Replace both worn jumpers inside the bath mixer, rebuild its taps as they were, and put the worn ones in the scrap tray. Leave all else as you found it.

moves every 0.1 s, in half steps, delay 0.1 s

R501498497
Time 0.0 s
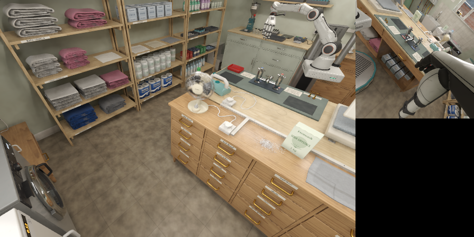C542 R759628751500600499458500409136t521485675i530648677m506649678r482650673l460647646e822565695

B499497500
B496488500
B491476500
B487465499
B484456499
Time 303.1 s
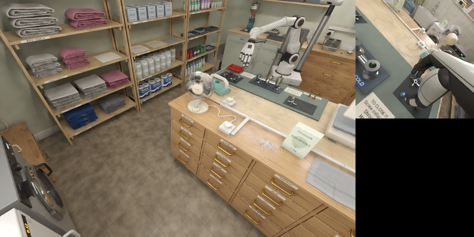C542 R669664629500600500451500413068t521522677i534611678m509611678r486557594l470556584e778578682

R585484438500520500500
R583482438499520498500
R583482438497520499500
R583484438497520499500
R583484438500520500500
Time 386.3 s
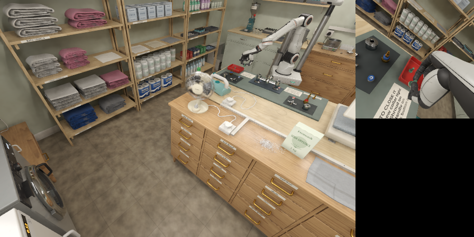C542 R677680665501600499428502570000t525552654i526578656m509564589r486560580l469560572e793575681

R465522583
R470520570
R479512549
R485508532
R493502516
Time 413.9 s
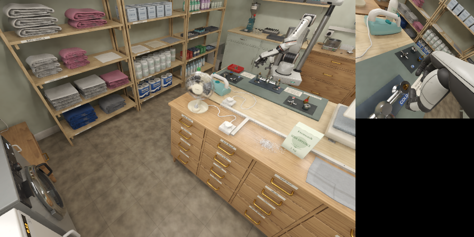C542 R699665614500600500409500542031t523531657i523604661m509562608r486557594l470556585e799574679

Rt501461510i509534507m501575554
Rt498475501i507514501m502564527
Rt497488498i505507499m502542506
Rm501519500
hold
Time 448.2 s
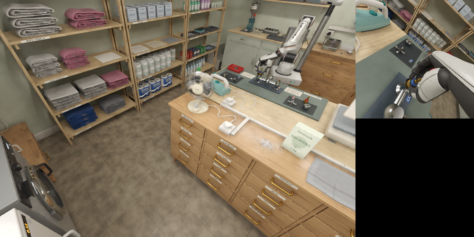C542 R700672612500600499427501568024t521544676i534589678m509589678r486560579l469560572e794576672

R498498501501604497500
R498496501501604497500
R499498503501604497500
R501498502499602498500
R501498502499604498500
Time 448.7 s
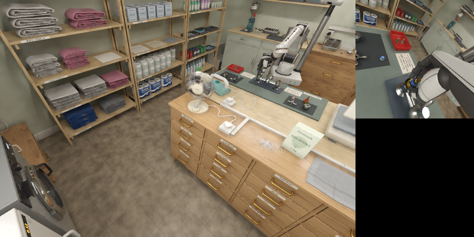C542 R699672612499600500515500599024t521544676i534589678m509589678r486560579l469560572e774588652

R501498502498604496500
R501498502497604497500
R502498504497598499500
R502496504497586499500
R503496501497570499500
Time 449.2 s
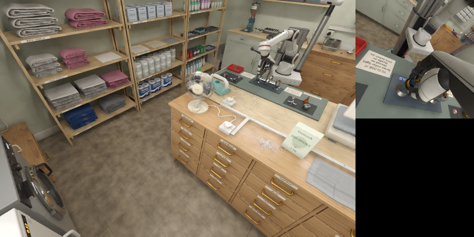C542 R699672612499600501589500545024t521544676i534589678m509589678r486560579l469560572e758598651

R503496501497556499500
R503496501497536499500
hold
hold
R503496501498500501500
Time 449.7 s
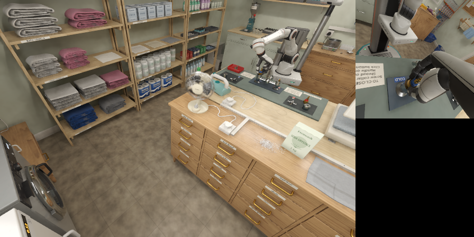C542 R699672612500600501599500511024t521544676i534589678m509589678r486560579l469560572e755598656

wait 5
R504494500
hold
hold
Rt500511497i499494498m500495498
R503496501500498500500t499500500i500499500m500499500
R503496501500494500500t500499500i500501500m500501500
R503496501500490500500t500499500i500502500m500502500
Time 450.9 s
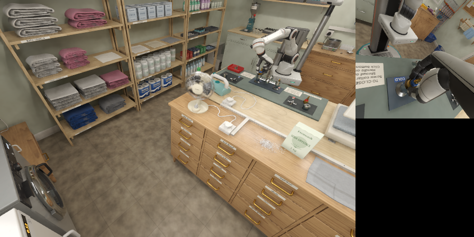C542 R699672612500600500599500512025t521542676i534589678m509589678r486560579l469560572e756597656

R502496499500480500500t500499500i500502500m500503500
R503498501500466500500t500498500i500503500m500503500
R503500501501446502500t500497500i500503500m500503500
R503498501501430502500
R502498499503414501500t500499500r500498503l500499502
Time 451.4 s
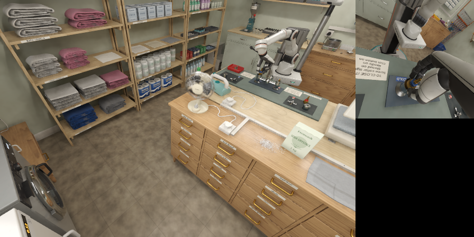C542 R699672612500600499592500538032t521539677i534593678m509593678r486560579l469560572e757598653

R503498501503404501500r500498509l501497508
R505498502503398501500l501498505
R503498503503394501500r500499505l502496505
R503498501503396501500r500500503l501498504
R502498499501396502500r500500503l501498504
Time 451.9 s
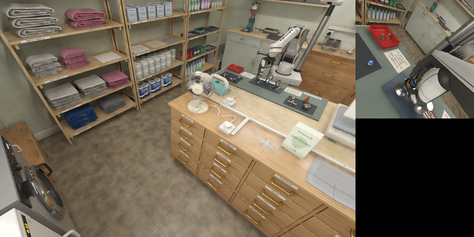C542 R699672612501600499526501596035t521538677i534594678m509594678r486558588l470556578e769591650

R501496502502396504500r500500503
R503496501502396504500r499500503l500500502
R503496501499400503500r499500503
R503498501499400503500l500501502
R503498503499400503500
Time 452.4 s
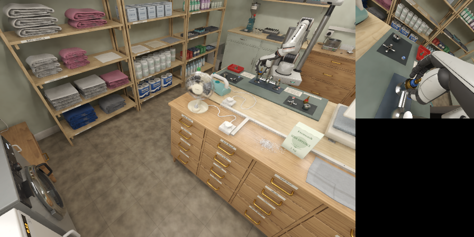C542 R699672612501600500434500575035t521538677i534594678m509594678r486557592l470555583e789578666

R505498502498402501500
R503498501496412502500
R503496501497424503500
R503498501496432502500
R501498502496442502500
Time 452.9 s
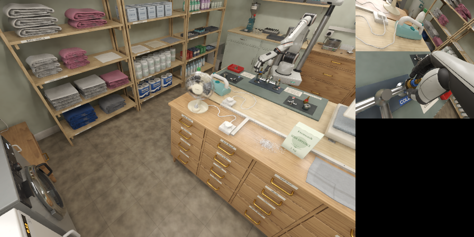C542 R700672612501600502400501498035t521538677i534594678m509594678r485558594l470555584e804573684

R499496503496452502500
R499498503496458502500
R499498503496462502500
R501498502498464501500
R501498502497466499500
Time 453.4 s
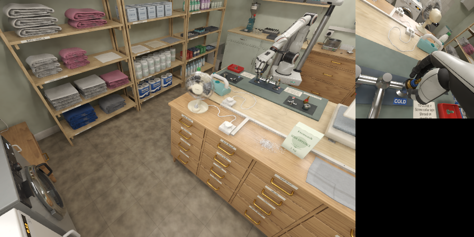C542 R700672612500600501412501452035t521538677i534594678m509594678r485558594l470555584e807573687

R499500503497466499500
R498500501498464501500
R498498501498462501500
R499498503499458498500
R501500502499454498500
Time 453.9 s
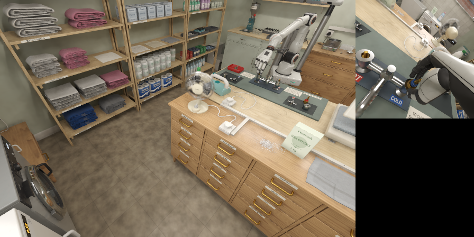C542 R700672612499600501434500425035t521538677i534594678m509594678r485558594l470555584e805573686

R500498500497448499500
R500500500499442498500
R498500501499436498500
R499500503499426498500
R499500503501420497500
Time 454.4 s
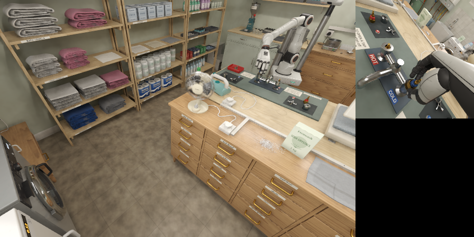C542 R700672612499600501481500402035t521538677i534594678m509594678r485558594l470555584e793575682

R498502501501414497500
R500502500501410497500
R501500502503410497500
R501500502503414497500
R498502501502430495500
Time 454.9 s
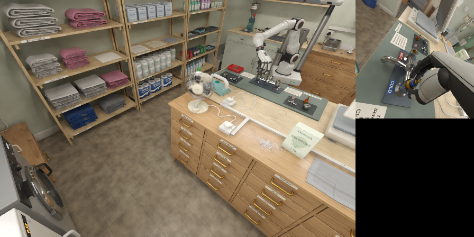C542 R700672612498600499559501420035t521538677i534594678m509594678r485558594l470555584e771582673

R500502500505450496500
R501500502504476498500
R503500501
hold
hold
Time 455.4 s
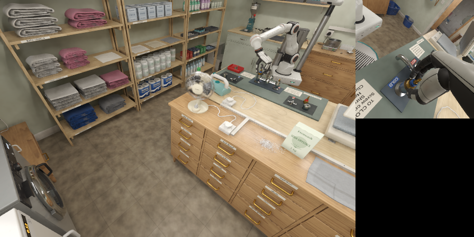C542 R699672612499600499586500449035t521538677i534594678m509594678r485558594l470555584e762589667

hold
hold
hold
R502500504
hold
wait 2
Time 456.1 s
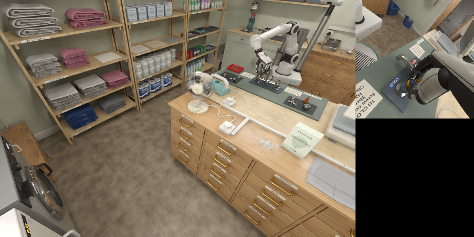C542 R699672612499600500586500448035t521538677i534594678m509594678r485558594l470555584e762589667

R502498499t500504500i500495500m500495500
Rt500505500i500494500m500494500
R502498499502502499500t500505500i500494500m500494500
R503498501t500499500i500499500m500498500
R503498501500502500500t501508498i499496499m500496498r500500499l501500499
R501498502498504501500t502517495i498492497m500493496r500500496l501500496
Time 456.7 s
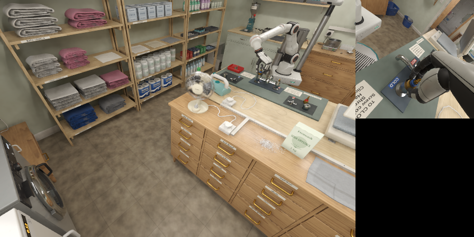C542 R700672612500600501585500447029t521540677i534590679m509590679r485558594l470555584e762589666

R501498502498508501500t502524493i498489496m499490495
R503498501500514500500r500500496l501501496
R503498501500528500500i498488497m499490496r500500496l501501496
R503498501500546500500t503522494r500501496
R503498501498568501500r500501496l500501497
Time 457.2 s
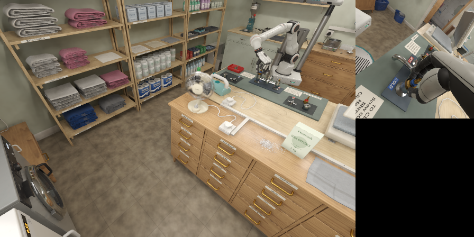C542 R699672612500600501575500434025t521542676i534589678m508588677r486558588l470556578e764587668

R503498501498584501500r500501496l500501497
R503498503497590503500
R503498503497590503500r500501496l500501497
R504498500497588503500
R504498500499582503500
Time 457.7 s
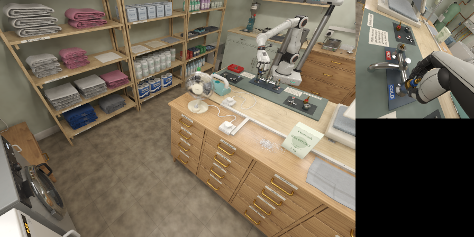C542 R699672612502600501505501400025t520542676i533589678m508588677r486559582l469558574e782577678

R504498500500574504500m500491497r500502498l500501499
R504498500500566504500
R504498500499558503500
R503498501499552503500
R502498499501546502500
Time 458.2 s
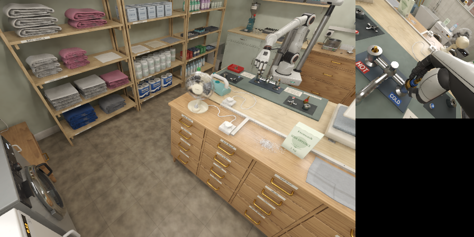C542 R700672612502600500444501417025t520543676i533589678m508589678r486561580l469559573e800574684

R504498498502540504500
R504498498502536504500
R502498499501536502500
R502498499500536500500
R502498499501536502500
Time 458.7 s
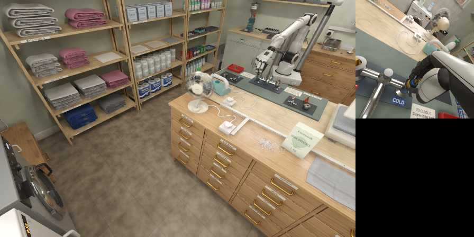C542 R700672612501600499417500444025t520543676i533589678m508589678r486561580l469559573e807573687

R502498499503536501500
R502498499502538499500
R502500499502544499500
R502500499503550501500
R501498497503562501500
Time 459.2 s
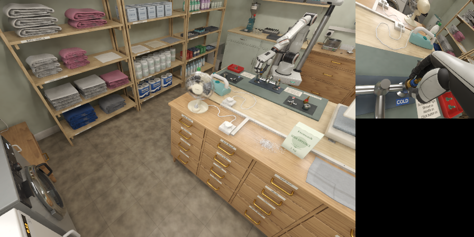C542 R700673612501600499402501480025t520543676i533589678m508589678r486561580l469559573e807573687

R501498497502572499500
R501500497502582499500t505521494i498488496m500489496r499501499
R499500498502592499500
R499498498502596499500
R499498498502598499500
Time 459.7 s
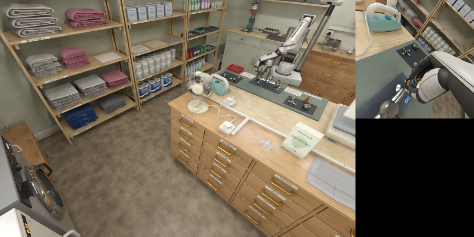C542 R700673612500600498415501553025t521543676i533589678m509589678r485561580l469559573e797575676

R499498498504600498500
R499498498503602497500
R497498499501604497500
R498498501499604498500
R498498501499604498500
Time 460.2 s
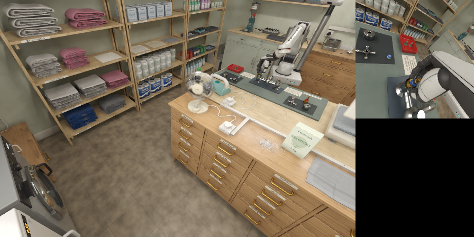C542 R700673612499600500495500600025t521543676i533589678m509589678r485561580l469559572e778585655

R498498501499604498500
R498498501499602498500
R501500502497604499500
R501498502497598499500
R499498503497586497500
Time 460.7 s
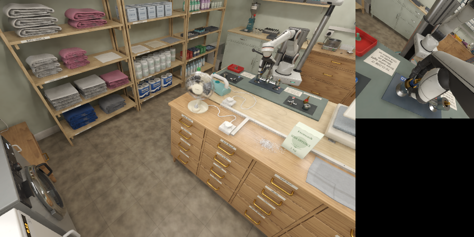C542 R700673612499600501580501560025t522543676i533589678m509588678r485561580l469559572e760597649

R499498503497574499500
R501498502497556499500
R501498502497536499500
hold
R501498502498504501500t501522493m500491496
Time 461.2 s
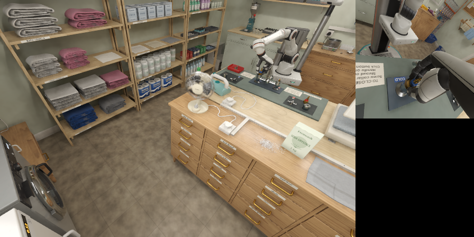C542 R699673612501600501599499511025t522543676i533589678m509588678r485561580l469559572e755598655

hold
hold
R502498504498498501500t501511497i499494498m500495498
R502498504498496501500t501500500i500499500m500499500
R502498504500494500500t500499500i500501500m500501500
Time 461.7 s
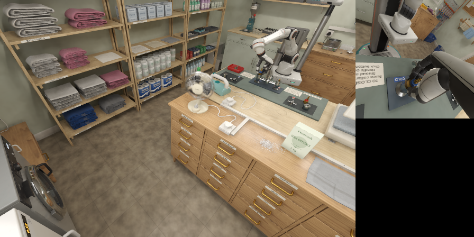C542 R699673612500600500599500512025t522542676i534590678m509588678r485561580l469559572e755597656

R501498502500490500500t500499500i500502500m500502500
R501498502501480502500t500499500i500502500m500502500
R503498501501466502500t500498500i500503500m500502500
R503498501500446500500t500497500i500503500m500503500
R503500501502426499500t500498500
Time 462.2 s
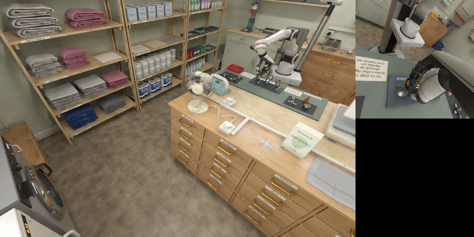C542 R699673612500600499594501533031t522540677i534593678m509592678r485561580l469559572e756598654

R502500499503410501500m500503500r500499502l500499502
R504498498503402501500r500496505l501497504
R504496500503398501500r501495507l501498508
R503498501503394501500r500498508l501499505
R503498501501398502500t499500500r500500506l501500503
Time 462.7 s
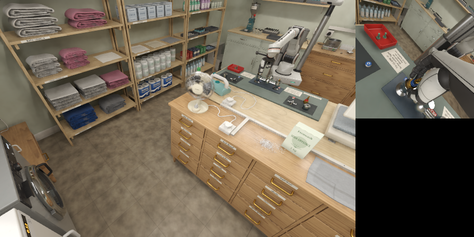C542 R699673612501600499534501594035t522538677i534595678m509595678r486557586l469557578e766593649

R503496501501394502500r500500503l500500502
R503496501501396502500r500500503l500500502
R504496500501396502500r500500503l500500502
R504498500499398503500r500500503l501500502
R504496500499398503500r500500502l501500502
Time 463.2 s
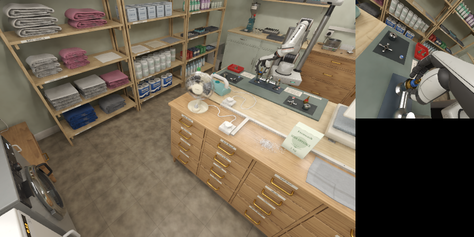C542 R699673612502600501439501579036t521538677i534595678m509595678r486557592l469557582e786580662

R504496500497404503500
R503498501497404503500l500499501
R503498503496412502500l500499501
R503498503496422502500
R503496501496434502500l501500501
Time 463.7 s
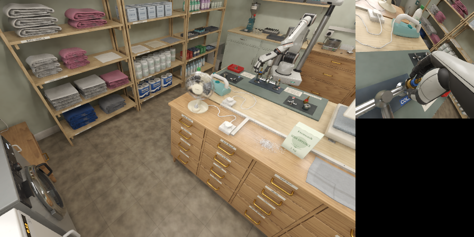C542 R700673612501600501400501502036t521538677i534595678m509595678r486557594l469556584e802574682

R501496502496444502500
R499496503496452502500
R499498503498458501500
R501498502498462501500
R500498500498466501500
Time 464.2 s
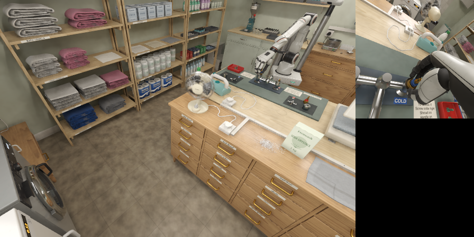C542 R700673612500600502411501455036t521538677i534595678m509595678r486557594l470556585e807573687

R500498500497468499500
R499500503497466499500
R499498503497464499500
R500498500497462499500
R500498500497458499500
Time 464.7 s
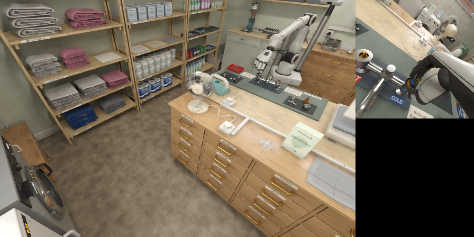C542 R700673613500600501431501427036t521538677i534595678m509595678r486557594l470556585e805573686

R500500500497452499500
R498498501497446499500
R500498500499442498500
R500498500499436498500
R500500500499426498500
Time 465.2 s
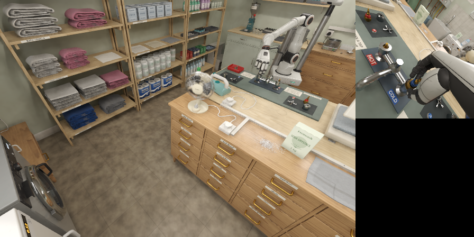C542 R700672612499600501476501403036t521538677i534595678m509595678r486557594l470556585e796574683

R498500501501420497500
R499500503501414497500
R500500500500410496500
R500500500502410495500
R500502500502416495500
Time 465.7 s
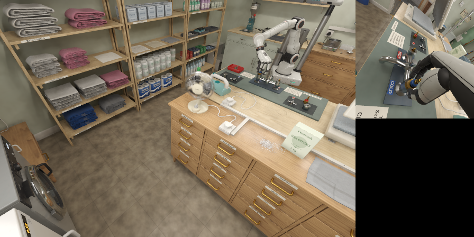C542 R699672612498600499554501416036t521538677i534595678m509595678r486557594l470556585e775580675

R500500500503432497500
R502500499503454497500
R502498499503478497500
R503500501
hold
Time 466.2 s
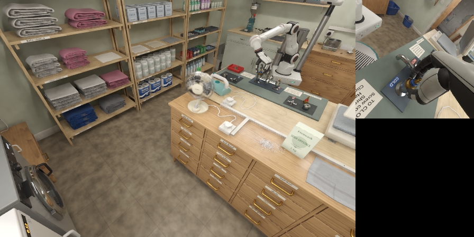C542 R699672612499600499586500448036t521538677i534595678m509595678r486557594l470556585e762589667

hold
Rt500504500i500494500m500495500
Rt500505500m500494500
Ri500493499m500494499
Rt500499500m500494500
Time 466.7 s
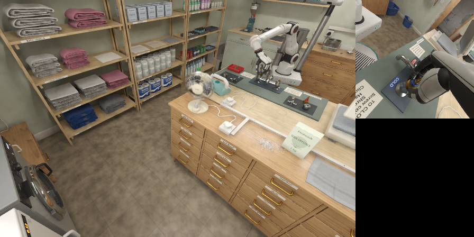C542 R699673612500600500585500448029t521541677i534590679m509591678r486557594l470556585e761589667

R503498501500502500500t501508498i499495498m500496498r500500499l500500499
R501498502500504500500t502524492i498488496m499489495r500501496l500500497
R501498502500508500500t504539486i497482494m499484492r500500496l501500496
R501498502500514500500t505541484i497480493m499481491r500500496l501501496
R503496501500530500500r500500496l501501496
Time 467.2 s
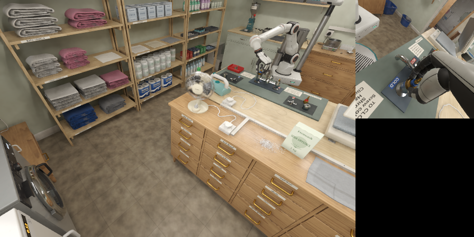C542 R699673612500600500583500444024t521543676i534588678m508588677r486557590l470556581e762589667

R502496499498548501500i496480493r500500496
R503496501499568503500r500501496l500501497
R503496501499586503500r500501496l500501497
R503498501497592503500
R503496501497590503500r499501496l500501497
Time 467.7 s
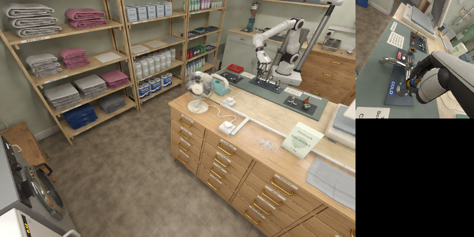C542 R700673613501600501537501407023t520544676i533588678m508588677r486558584l470558576e773581674

R503496501499588503500
R502498499499580503500r499501497l500501497
R503496501500574504500
R503496501500566504500r500502499
R502498499500556504500
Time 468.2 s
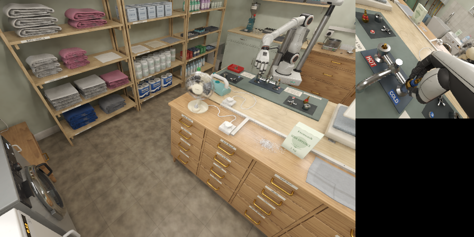C542 R700673612502600500461501408023t520544676i533588678m508588677r486559580l469559573e795574682

R502498499502550504500
R502496499502544504500
R503498501502542504500
R501498502501536502500
R500498500503534501500
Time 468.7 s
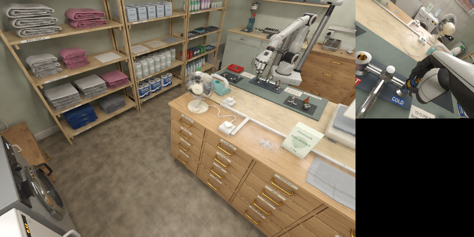C542 R700673612501600499424500435023t520544676i533588678m508589677r486560580l469559572e805573686

R500496500503534501500
R502496499501536502500
R500498500500538500500
R500498500500540500500
R500498500502546499500
